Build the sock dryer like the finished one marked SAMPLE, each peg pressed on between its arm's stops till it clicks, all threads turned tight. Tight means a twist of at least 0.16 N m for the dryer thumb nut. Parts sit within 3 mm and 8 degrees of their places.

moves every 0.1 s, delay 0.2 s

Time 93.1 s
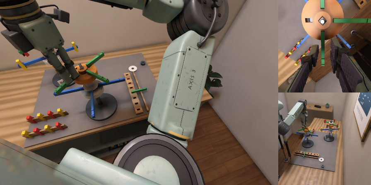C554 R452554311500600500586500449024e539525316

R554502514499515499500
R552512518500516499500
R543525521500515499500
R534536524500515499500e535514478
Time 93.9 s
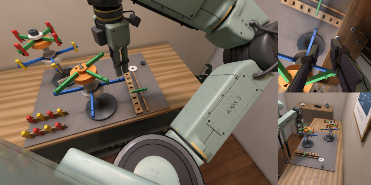C554 R487567325500600500558500418024e570538301

R518548524501513500500
R517548524501513500500e513525497
R517548523501512500500
R516548522501512500500
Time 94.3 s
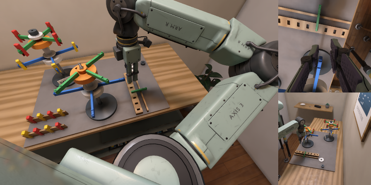C554 R494585334500600499544499410024e575544299

R511539515501508499500
R505528507500504500500
R501516502
hold
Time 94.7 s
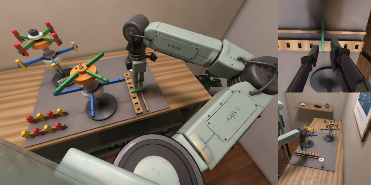C554 R500603342500600499529499404024e578553299

R500500500
hold
R500501501
R499509501501500499500
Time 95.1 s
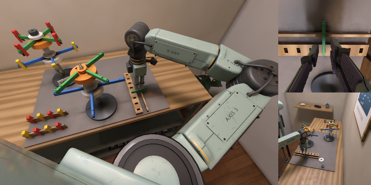C554 R501608343500600499528499404024e579555299

R499517501
R499523501
R499523500e502514502
R499518500
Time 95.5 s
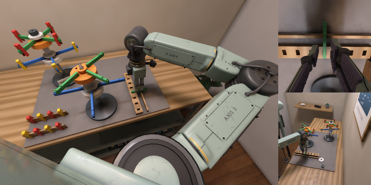C554 R501613343501600500528500404024e579557299

R500511500
R500505500
hold
R500500500
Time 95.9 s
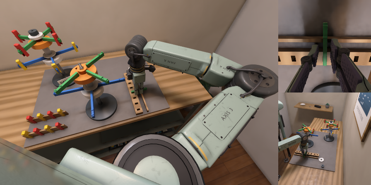C554 R500619343501600500528500404024e579561300

R500500500500500500476
hold
R500500500
hold
hold
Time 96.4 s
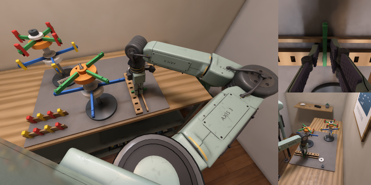C554 R500619343501600500528500404020e579561300

hold
hold
hold
hold
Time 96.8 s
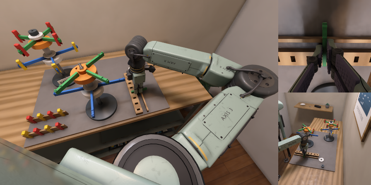C554 R500619343501600500528500404007e579561300

hold
R500490500
R500478500
R498468501500496500500
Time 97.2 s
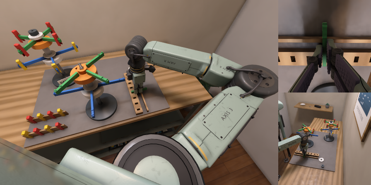C554 R500619343501600500528500404007e579560300

R494461502500491500500
R488455504500481500500
R484451506500473500500
R482448507499468500500e480471511
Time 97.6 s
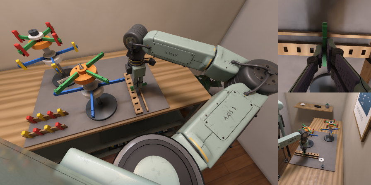C554 R499605344500600501536500407007e577553301

R482448507500468500500e478469510
R481445507500467500500e476475513
R481448506500468500500e475484517
R480448507500467500500
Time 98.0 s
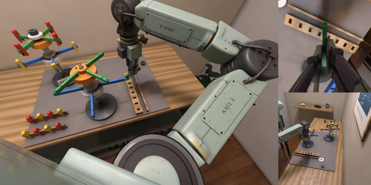C554 R492586346500600500569500428007e570544304

R480450506500468500500
R474452504500465500500
R467457502500463499500
R458468498500463499500
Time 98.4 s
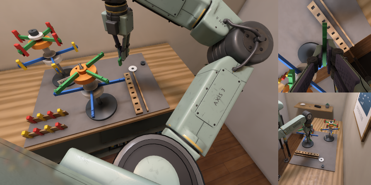C554 R485565349500600500594500465007e560537311

R451477493500462500500e455485516
R446488490500463500500e456489514
R445496488501465500500
R445501485500466500500
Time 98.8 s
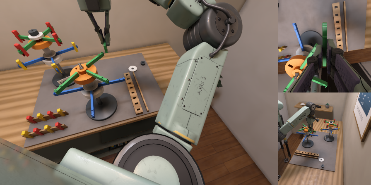C554 R469551348501600500599499517007e543531319

R448503481500465501500
R460505471500464501500
R475508463500464501500
R491513467500473501500
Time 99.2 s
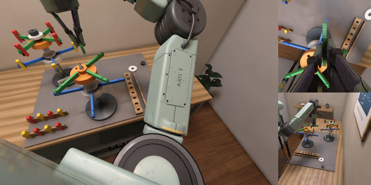C554 R444550341501600500574499567007e521531325

R500516479499484501500
R503512490
hold
hold
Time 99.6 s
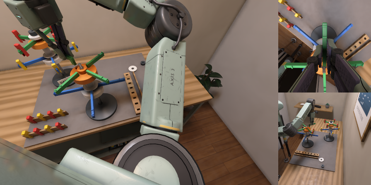C554 R440554330500600501549499587007e521534327

R500500500500500500500
hold
R501501501
R502502501
R502504501e504498498
R501505500e505494496
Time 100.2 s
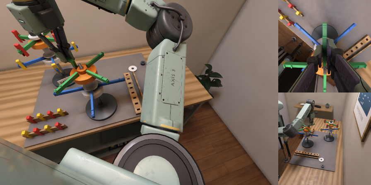C554 R441556329500600500548500588007e522535327

R500505500e505492495
R500505500e505493496
R500506500
R500505500
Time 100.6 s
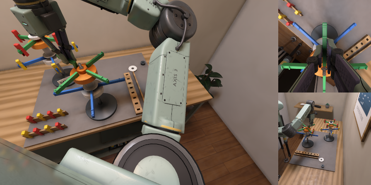C554 R441557329500600500548500588007e524533326

R500505500
R500505500
R500506500
R500506500
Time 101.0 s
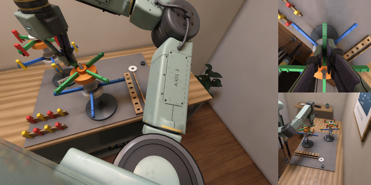C554 R441560329500600500548500588007e525533326

hold
hold
hold
R500500500500500500517
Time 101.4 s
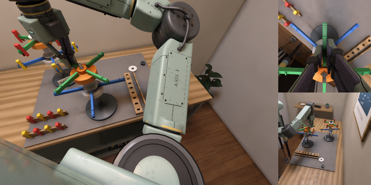C554 R441562329500600500548500588007e525534326

hold
hold
hold
hold
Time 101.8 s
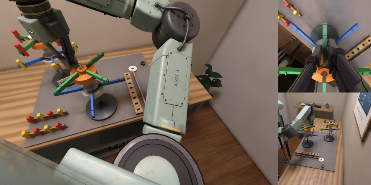C554 R441562329500600500548500588015e525534326

hold
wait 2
R500490500
R502481503500500499540
R512479516500500499540
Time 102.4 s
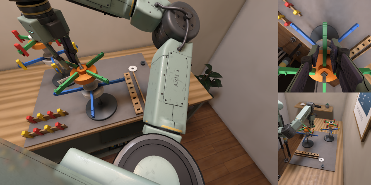C554 R441562329500600500548500588024e525534326

R523487530500500500540
R531499540500500500540
R533509542500500500540e524508497
R531520541500500500535e527506494
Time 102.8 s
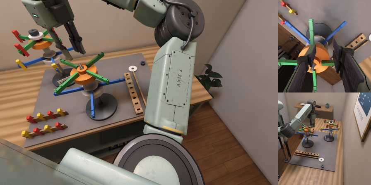C554 R447555337500600500548500588039e527532325

R529527538
R528532536
R527535535
R525536533e518509496
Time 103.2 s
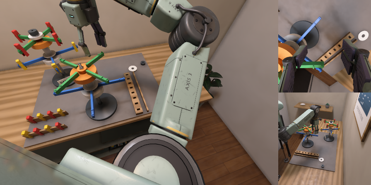C554 R460563353500600499548500588075e537535323

R525536532e517506495
R525535532
R526537533
R526537534
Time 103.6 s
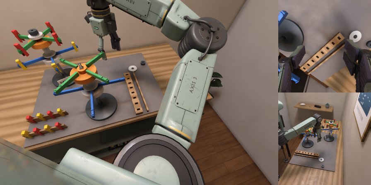C554 R470578367500600499548500588078e544541323

R525535533
R525535532
R525536532
R524536531
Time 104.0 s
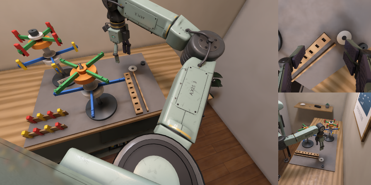C554 R482595382500600499548501588079e549552324

R522536529
R515532520
R507525510
R501514503
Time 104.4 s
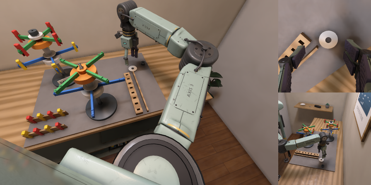C554 R491608392500600499548501588079e549557325

hold
hold
hold
R501508499
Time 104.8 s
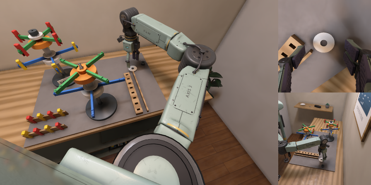C554 R492613394500600500548500588079e550561325

R501518498
R501524498
R500523499
R501518499
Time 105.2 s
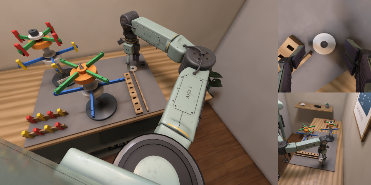C554 R492617393500600500548500588079e550562325

R501511500
R501510500501500499460
R501509501501500499460
R502509501502500499460
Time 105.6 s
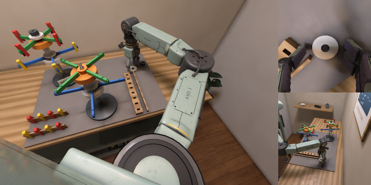C553 R492622393499600499548501588079e551566326

R502510503502500498460
R501508502502500498460
R500499500502500499460
R500499500501500500490
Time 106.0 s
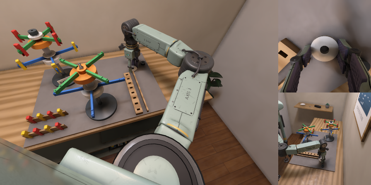C554 R492624393500600499548501588052e551566325

R500499501500500500490
R500499500500500500490
hold
R500500500
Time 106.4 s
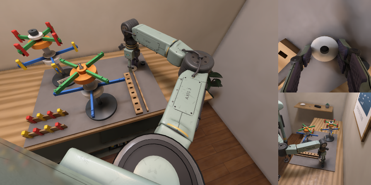C554 R492624393500600500548500588051e551566325

hold
hold
hold
hold
R500490500
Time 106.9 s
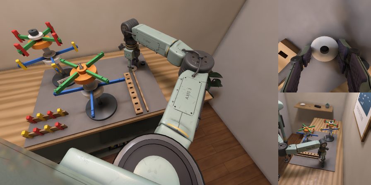C554 R492624393500600500548500588051e551566325

R499479498
R494469493
R488465485
R482462478
R479461474
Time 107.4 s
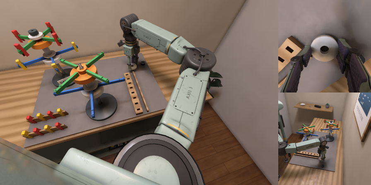C554 R491617392500600500548500588051e551563325

R476460472e496482498
R476460471e494483499
R476461471
R476460471
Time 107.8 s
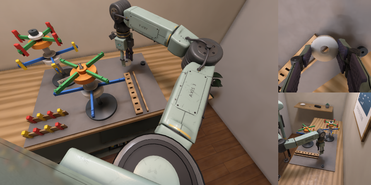C554 R482599381500600501548499588051e550553324

R475460471
R475460471
R476460471
R476461471
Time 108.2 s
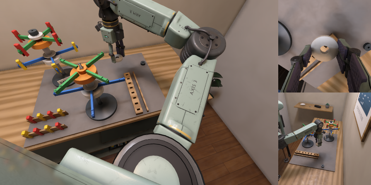C554 R473585371501600501548499588051e547546323

R477461472
R477461471
R477461469
R478464465
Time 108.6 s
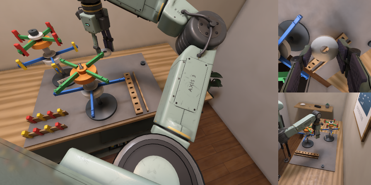C554 R462567357501600500548499588051e539534322

R483469460
R488476454
R495486451
R500495450
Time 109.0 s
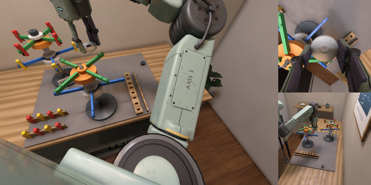C554 R455554345500600501548499588051e534527319

R502502460
R502504472
R501504486
R501502495500500500500
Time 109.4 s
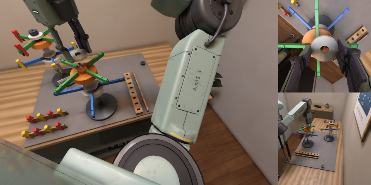C554 R453550326500600501548499588051e537522315

hold
hold
hold
R500501501
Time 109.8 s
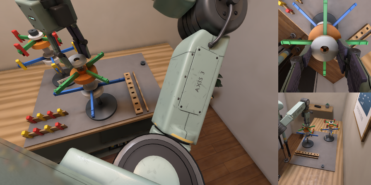C554 R454551322500600501548499588051e538522315

R501502501500500501500
R501504501
R500504500
R499505500
R500505500
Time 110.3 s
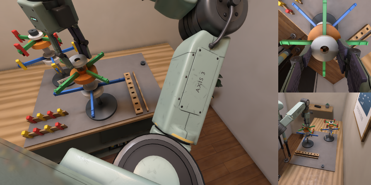C554 R454552322500600501548500588051e539523315

R500505500
R500505500
R500505500
R500505500
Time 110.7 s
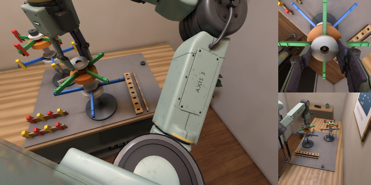C554 R454554322499600501548500588051e539523315

R500505501
R500505501
R500505500
R500505500
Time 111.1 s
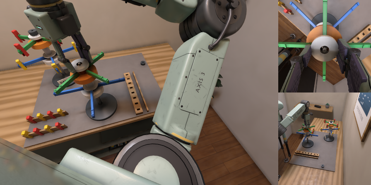C554 R454556322500600501548500588051e539524316

hold
hold
R500500500
hold
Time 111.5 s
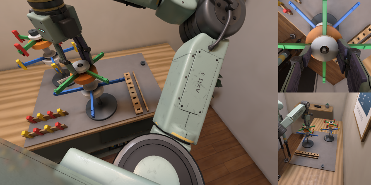C554 R454557322500600501548500588051e540525316

hold
hold
R500500500500500500527
hold
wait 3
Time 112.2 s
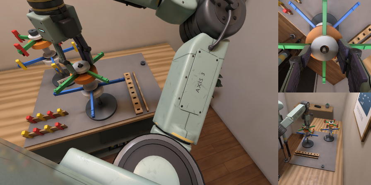C554 R454557322500600501548500588060e540525316

hold
hold
hold
R500490500
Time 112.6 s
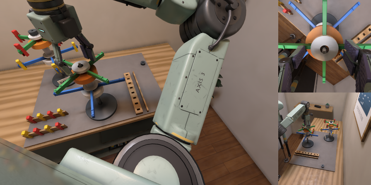C554 R454557322500600501548500588078e540525316

R502480503499500500477
R511478517499496499500
R522485533500493499500
R529495545500490500500
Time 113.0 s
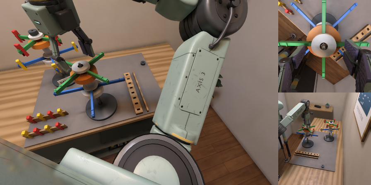C554 R455551325500600500546500589073e539523315

R531504547500489500500
R531514548500488500500
R529522545500489500500e515518503
R527529543501489499500e516513499
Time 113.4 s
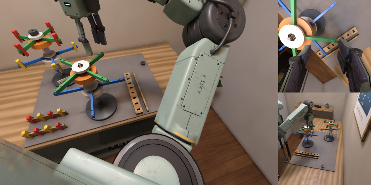C554 R466551341500600500534501594055e543529317

R527533541501489499500e515516500
R526535540501489500500e514514499
R525535539501489500500e512511498
R525535539501489500500e510514501
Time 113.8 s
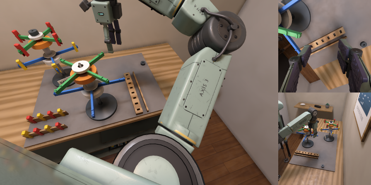C554 R477563358500600499519501598055e549536318

R525536539501489500500
R525536539501489500500
R525537539501489500500e503511502
R524535539501489500500e500508503
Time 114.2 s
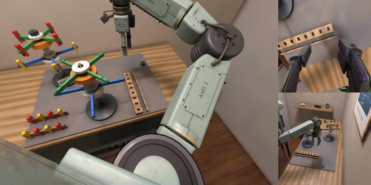C554 R488578374500600499504501600055e553543318

R525535539501489500500e498513506
R525535539501489500500
R525537539501489500500
R524537539501489500500
